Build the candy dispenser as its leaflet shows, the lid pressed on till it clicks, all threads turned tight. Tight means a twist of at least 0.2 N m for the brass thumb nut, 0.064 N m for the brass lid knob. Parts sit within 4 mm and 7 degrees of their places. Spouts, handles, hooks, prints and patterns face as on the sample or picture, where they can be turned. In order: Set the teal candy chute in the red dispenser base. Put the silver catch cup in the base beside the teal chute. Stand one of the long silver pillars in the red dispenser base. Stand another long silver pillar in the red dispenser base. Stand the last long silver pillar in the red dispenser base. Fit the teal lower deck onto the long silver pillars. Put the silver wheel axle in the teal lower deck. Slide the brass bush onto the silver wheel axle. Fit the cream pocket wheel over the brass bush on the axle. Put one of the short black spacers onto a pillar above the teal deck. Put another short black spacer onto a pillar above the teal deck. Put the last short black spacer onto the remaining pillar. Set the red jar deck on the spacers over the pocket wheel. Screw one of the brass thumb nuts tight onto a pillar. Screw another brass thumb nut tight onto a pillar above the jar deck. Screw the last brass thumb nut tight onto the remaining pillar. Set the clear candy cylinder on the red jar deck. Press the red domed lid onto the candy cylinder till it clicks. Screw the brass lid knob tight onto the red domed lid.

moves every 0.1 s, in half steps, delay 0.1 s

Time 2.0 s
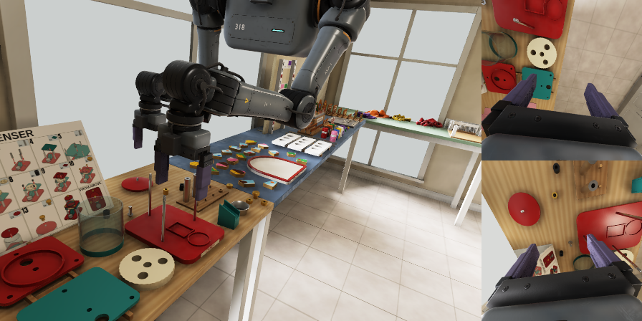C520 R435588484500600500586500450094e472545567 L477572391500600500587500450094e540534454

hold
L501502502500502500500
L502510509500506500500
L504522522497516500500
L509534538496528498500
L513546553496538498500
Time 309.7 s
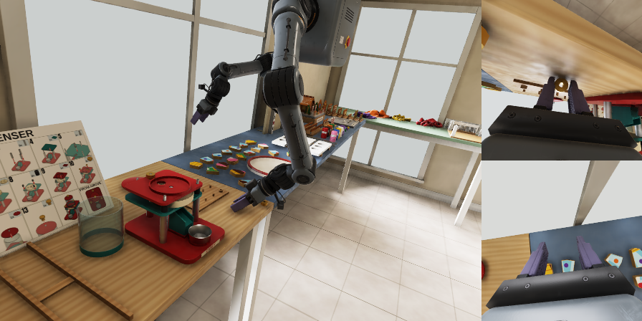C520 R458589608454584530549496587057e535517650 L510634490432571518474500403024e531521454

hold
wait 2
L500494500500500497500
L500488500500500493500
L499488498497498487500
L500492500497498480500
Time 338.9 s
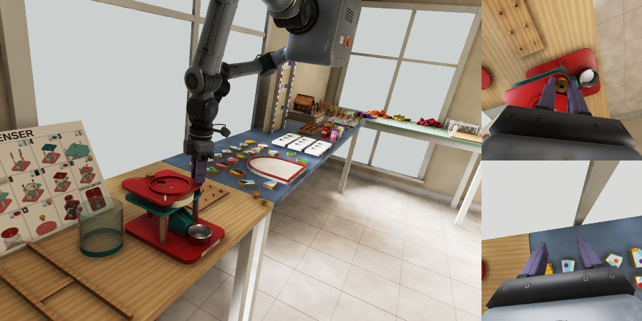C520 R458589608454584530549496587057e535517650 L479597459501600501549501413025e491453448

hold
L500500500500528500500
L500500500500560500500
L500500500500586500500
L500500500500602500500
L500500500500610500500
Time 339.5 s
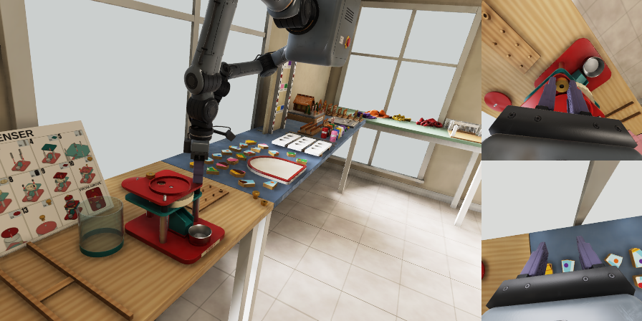C520 R458589608454584530549496587057e535517650 L479597459501600501501501400025e490453448

L500500500500612500500
L500500500500612500500
L500500500500612500500e487498510
L500500500499612498500
L499500498499612498500
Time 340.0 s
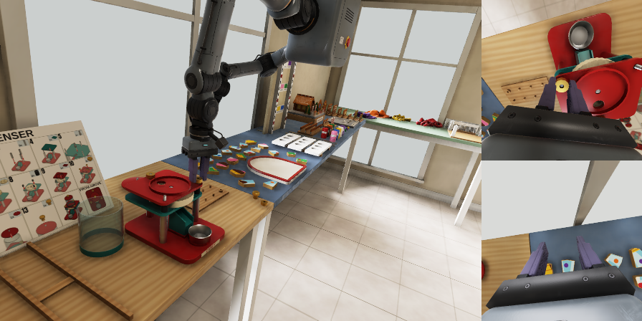C520 R458589608454584530549496587057e535517650 L479597459501600499413500450025e488452450

L499500498502612499500
L499500498502612499500
L499500498500612500500
L499500498500612500500
L499500498500612500500
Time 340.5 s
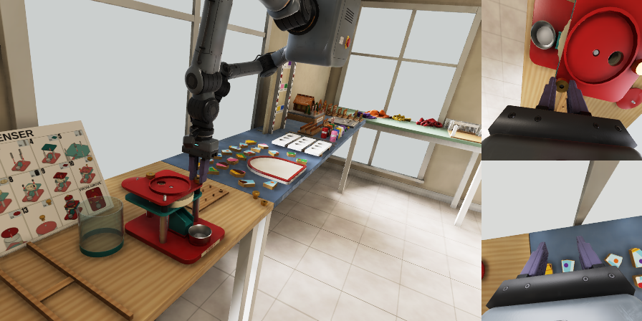C520 R458589608454584530549496587057e535517650 L479597459500600499414501552024e486452452

L497500500500612500500
L497500500500612500500
L497500500500612500500e484498512
L497500500500612500500
L497500500500612500500
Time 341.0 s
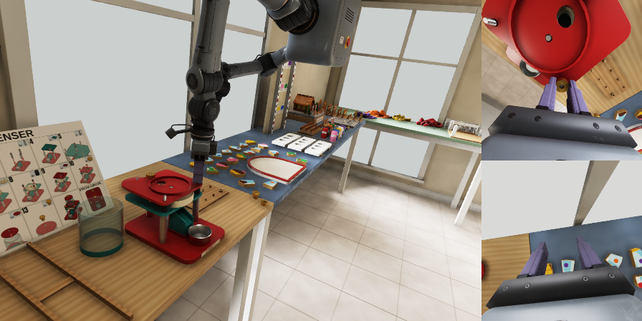C520 R458589608454584530549496587057e535517650 L479597459499600499503501600024e483451454

L498500501502612499500
L498500501502612499500
L498500501502612499500e482500516
L498500501502614499500
L498500501502612499500
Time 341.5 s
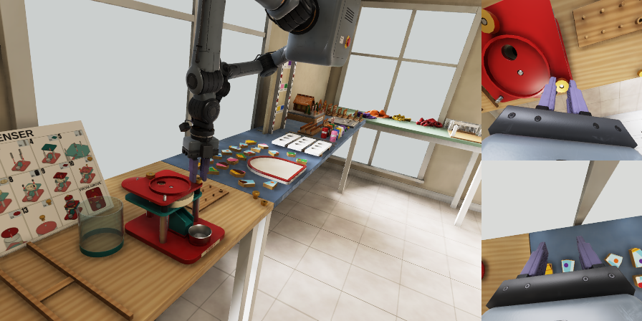C520 R458589608454584530549496587057e535517650 L479597459499600500589500546024e479451458

L498500501502608499511e479502521
L498500501500594500500
L498500501500572500500
L498500501500540500500
hold
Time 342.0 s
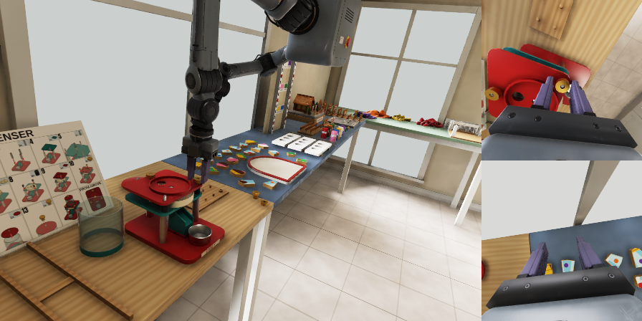C520 R458589608454584530549496587057e535517650 L478597459500600501593501464035e474451462

hold
hold
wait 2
L500500500500472500500
L500500500500442500500
L502500499500416500500
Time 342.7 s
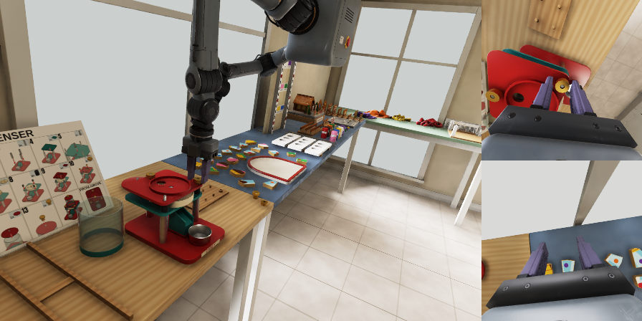C520 R458589608454584530549496587057e535517650 L479597459500600501595500470035e475451462

L500500500500398500500e515500486
L500500500500390500500
L500500500500388500500
L499500498500386500500
L499500498500388500500
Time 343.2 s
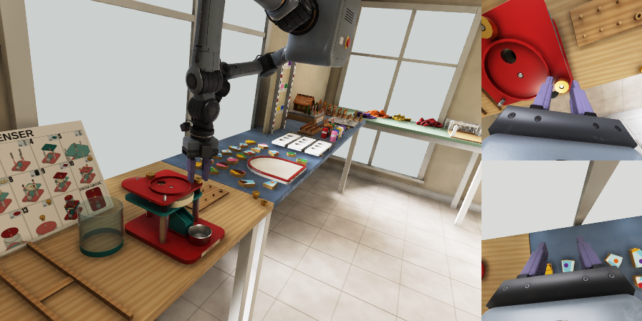C520 R458589608454584530549496587057e535517650 L479597459499600501581500559035e479451458

L502500499498388501500
L500500500498388501500
L500500500500388500500
L502500499500388500500
L500500500500388500500
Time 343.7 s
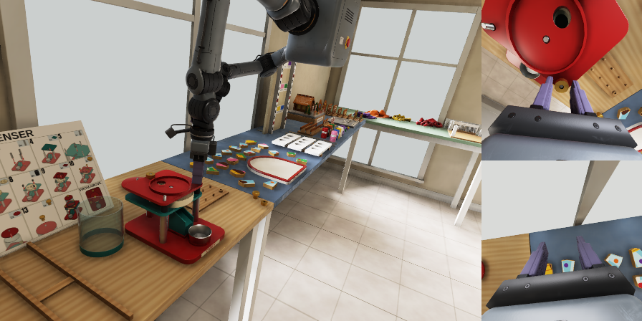C520 R458589608454584530549496587057e535517650 L479597459499600499487500599035e484451454

L500500500500390500500e505502496
L499500498498388501500
L502500499497388500500
L501500502500388500500
L500500500500388500500
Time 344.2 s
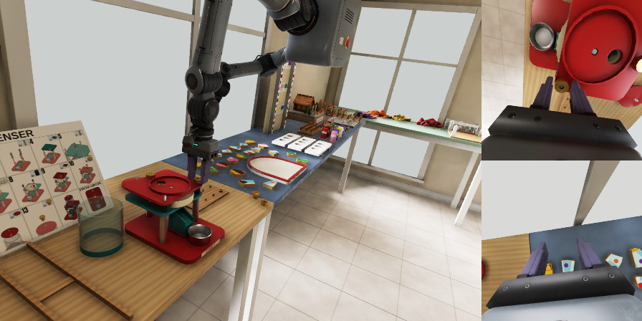C520 R458589608454584530549496587057e535517650 L479597459500600498407501537035e486452452

L500500500500388500500
L500500500500388500500
L500500500500388500500
L500500500500388500500
L500500500500388500500
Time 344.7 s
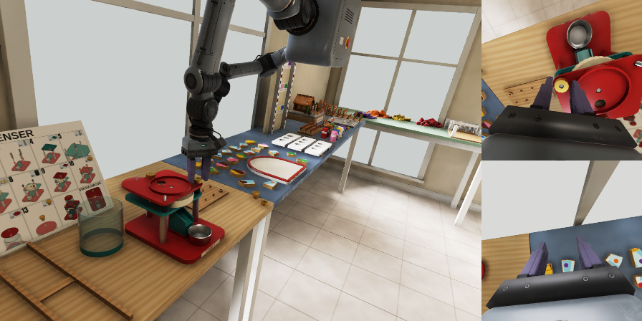C520 R458589608454584530549496587057e535517650 L479597459501600499422501437035e489453450

L500500500500388500500
L501500502500388500500
L501500502498392501477
L500500500500408500500
L500500500500430500500
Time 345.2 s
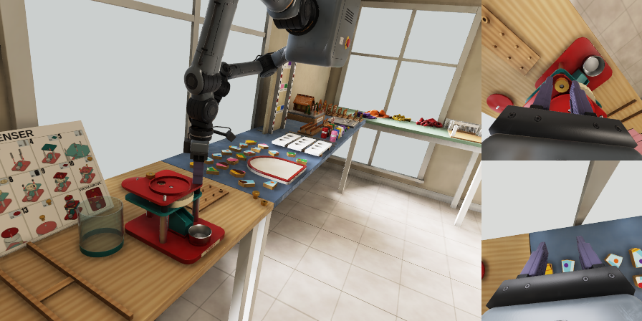C520 R458589608454584530549496587057e535517650 L479597459501600500517500401035e491453448

L500500500500460500500
L498500501500486500500
L500500500
hold
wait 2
L500500500500528500500
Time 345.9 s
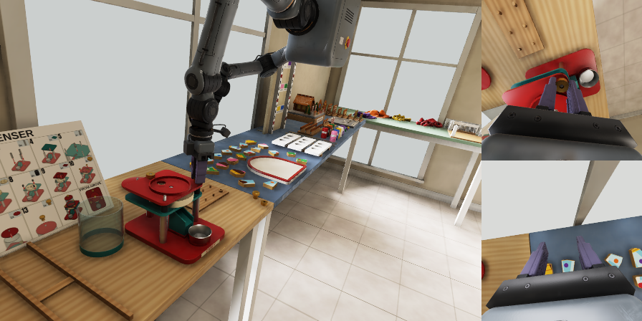C520 R458589608454584530549496587057e535517650 L479597459501600501549500413024e491453448

L500500500500560500500
L500500500500586500500
L500500500500602500500e486498508
L500500500500610500500
L500500500500612500500
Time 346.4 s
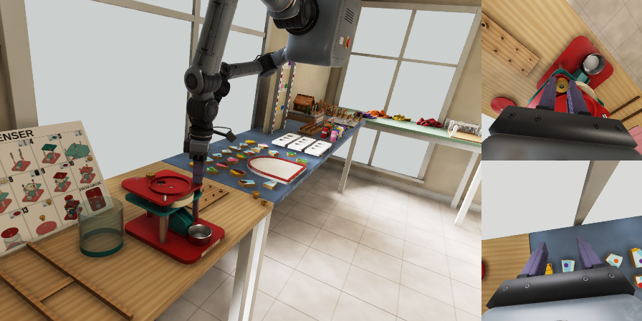C520 R458589608454584530549496587057e535517650 L479597459501600500491500400024e490453449

L500500500500612500500
L500500500502612499500
L500500500500612497500
L500500500499612498500
L500500500500612500500
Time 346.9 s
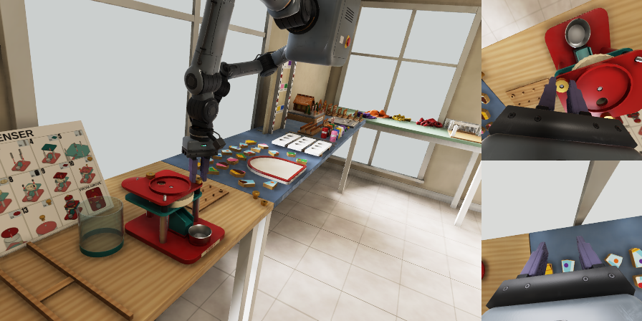C520 R458589608454584530549496587057e535516650 L479597459501600499409500459024e488453450

L499500498502612499500
L499500498502612499500
L499500498500612500500
L499500498500612500500
L497500500500612500500e487498510
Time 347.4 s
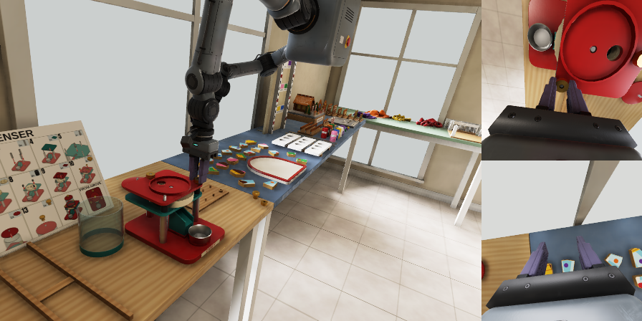C520 R458589608454584530549496587057e535516650 L479597459500600499420501560024e486452452

L497500500500612500500
L497500500500612500500
L497500500500612500500
L498500501500612500500e484500515
L498500501500612500500
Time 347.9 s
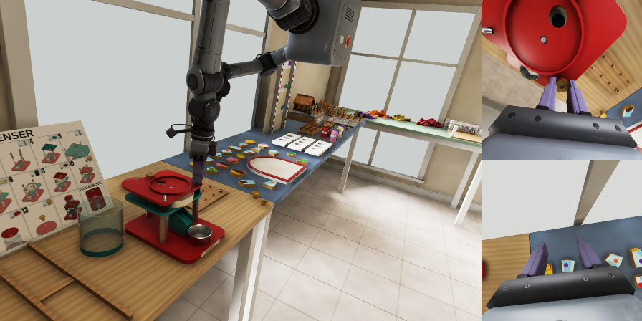C520 R458589608454584530549496587057e535516650 L479597459499600500513500599024e483452454

L498500501500612500500
L498500501500612500500
L498500501500612500500
L498500501499614498500
L498500501499610498511e477502523
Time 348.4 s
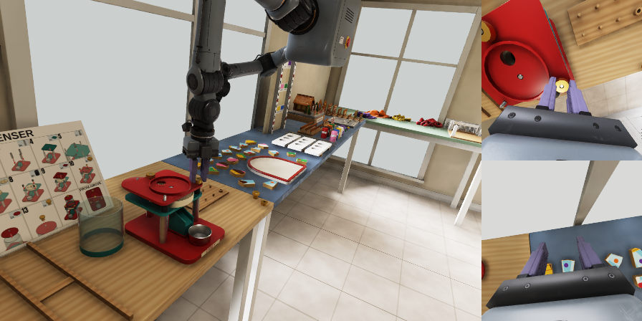C520 R458589608454584530549496587057e535517650 L479597459499600501593501537024e479451458

L498500501502592499500
L498500501502572499500
L498500501500540500500
L502500499500514500500
hold
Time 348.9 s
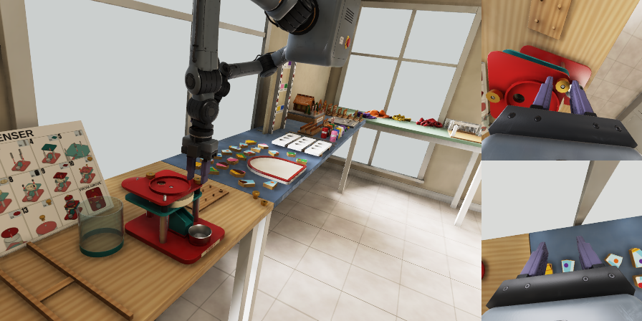C520 R458589608454584530549496587057e535517650 L478597459500600501593501463035e474452462

hold
hold
hold
L500500500500472500500
L500500500500442500500
L500500500500418500500
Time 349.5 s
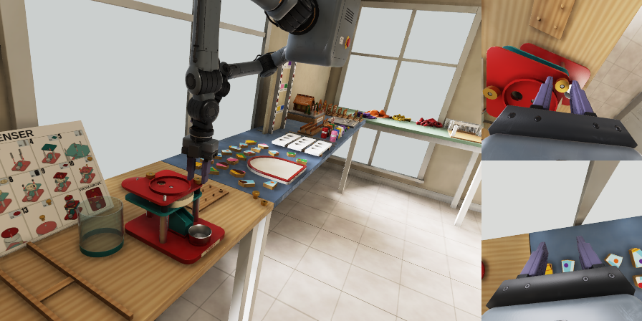C520 R458589608454584530549496587057e535517650 L479597459500600502597501476035e475452462

L500500500500402500500
L500500500500396500500e513500487
L500500500500394500500
L499500498499394498500
L500500500499394498500
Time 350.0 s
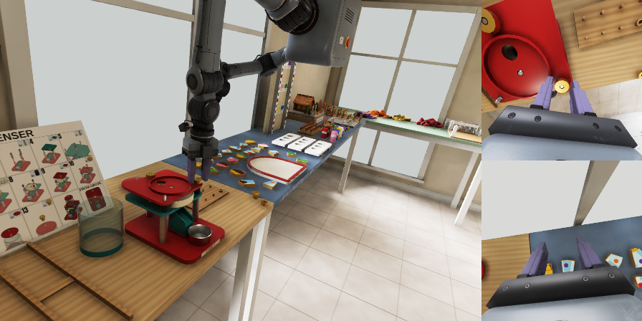C520 R458589608454584530549496587057e535517650 L479597459499600501577500564035e479451457

L500500500498394501500
L500498500498394501500
L500500500500394500500
L500500500500394500500
L502500499500394500500
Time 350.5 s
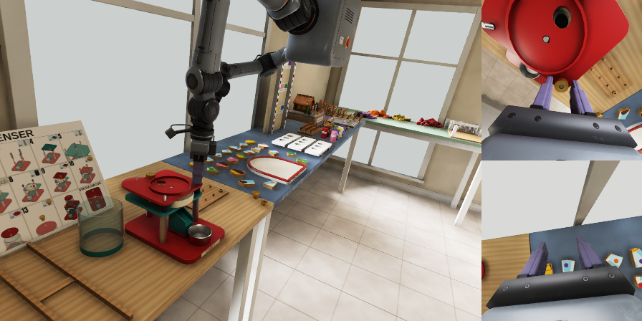C520 R458589608454584530549496587057e535517650 L479597459499600500487500599035e483452454

L500500497498394501500
L499500498498394501500
L500500500500394500500
L498500501500394500500
L500500500500394500500e503502498
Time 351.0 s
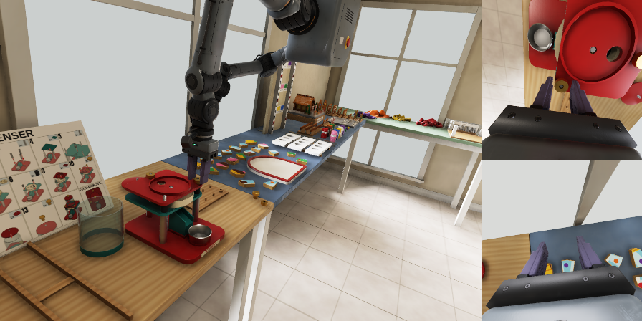C520 R458589608454584530549496587057e535517650 L479597459500600499409501541035e486452451

L501500502500394500500
L502500499500394500500
L500500500500394500500
L500500500500392500500
L501500502500392500500
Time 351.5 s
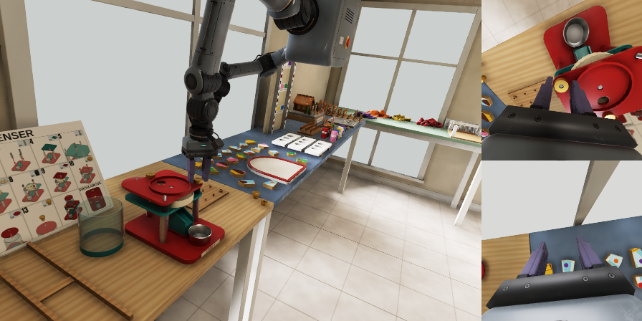C520 R458589608454584530549496587057e535517650 L479597459501600499416501445035e488453450

L501500502500396500477
L500500500500412500500
L500500500499432498500
L498500501500462500500
L500500500
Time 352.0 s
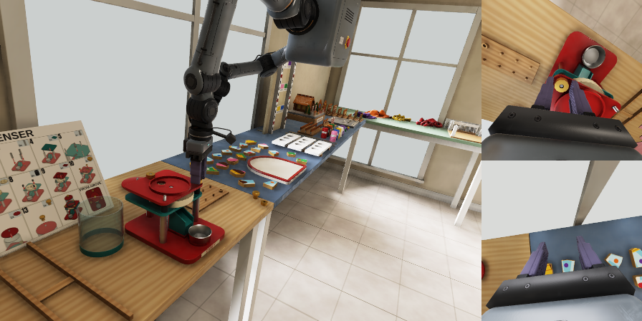C520 R458589608454584530549496587057e535517650 L479597459502600500482501402026e490453449

hold
hold
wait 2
L500500500500526500500
L500500500500556500500
L500500500500582500500
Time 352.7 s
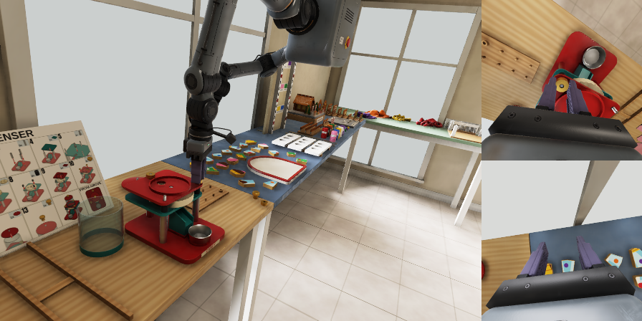C520 R458589608454584530549496587057e535517650 L479597459501600500476501403024e490453449

L500500500500598500500
L500500500500604500500
L500500500500606500500
L499500498500608500500
L499500498500608500500e487498510
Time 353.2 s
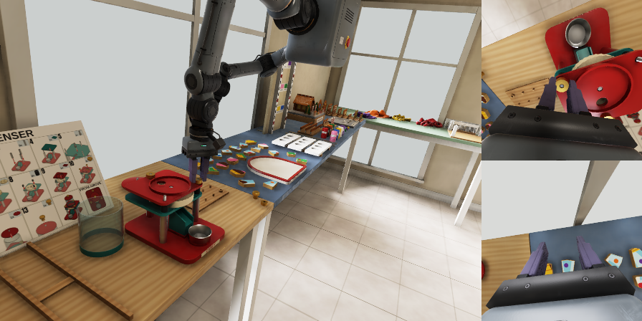C520 R458589608454584530549496587057e535517650 L479597459501600499409501458024e488453450

L499500498500608500500
L499500498500606500500
L499500498500606500500
L499500498500606500500
L499500498500606500500
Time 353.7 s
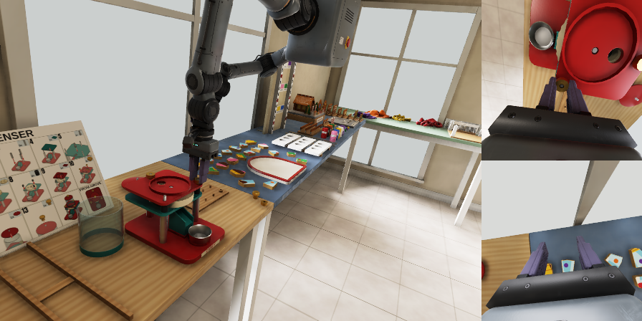C520 R458589608454584530549496587057e535517650 L479597459500600499417500556024e486452452

L497500500500606500500
L497500500500608500500
L497500500500608500500
L497500500500606500500
L497500500500606500500e484500512
